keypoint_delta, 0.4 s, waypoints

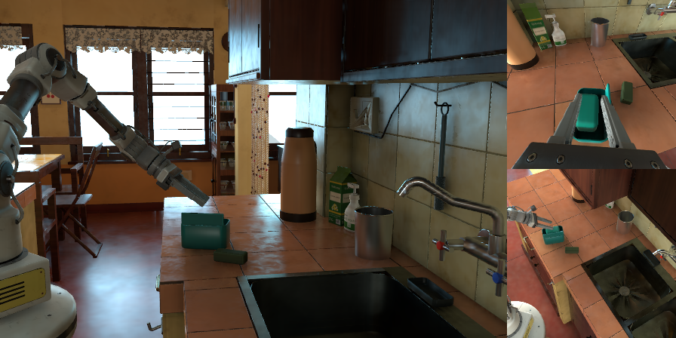R -142 300 1348, 80 60 -7, -13 6 -99, 36. Camera 599, 0 15 99, 100 0 0

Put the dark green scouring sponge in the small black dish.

R558468377442530569440566578
